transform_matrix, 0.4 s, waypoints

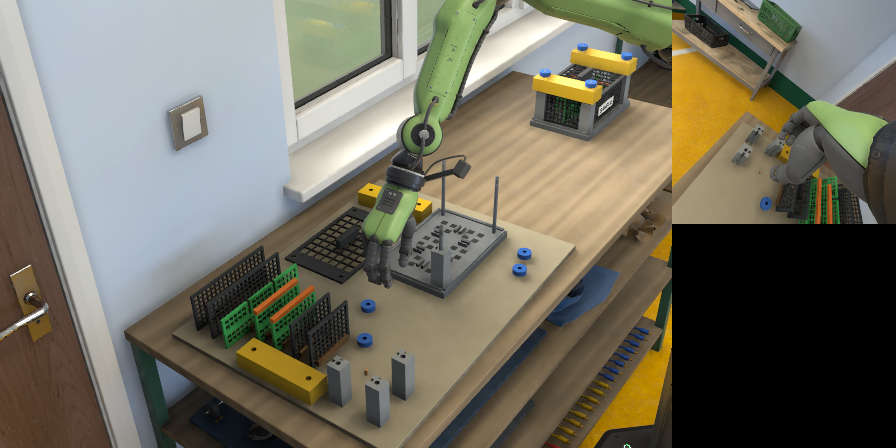R 545 -436 241, -1 0 -100, 100 4 0, 44, tips 14 17 125, 24 76 126, 6 76 126, -10 40 66. Base. Camera 1392 203 1037, -62 -56 -55, -64 77 -6
matrix: -0.044 0.999 -0.005 0.545 0.999 0.044 0.003 -0.436 0.003 -0.005 -1.000 0.241; gripper: 0.044; thumb: 0.014 0.017 0.125; index: 0.024 0.076 0.126; middle: 0.006 0.076 0.126; ring: -0.010 0.040 0.066
base: 0.000 0.000 0.000

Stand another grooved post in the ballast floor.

matrix: -0.031 1.000 0.000 0.580 1.000 0.031 -0.002 -0.393 -0.002 0.000 -1.000 0.269; thumb: 0.015 0.017 0.125; middle: 0.006 0.076 0.125
